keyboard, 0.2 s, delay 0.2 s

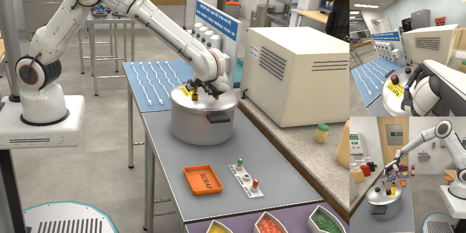R 106 508 1224, -42 73 54, 79 0 62, 2, tips 24 49 154, 26 82 157, 9 63 94, -14 59 84, -31 57 76. Base. Camera 735, 2 46 89, 100 -5 0

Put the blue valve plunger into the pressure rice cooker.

> w1 x2
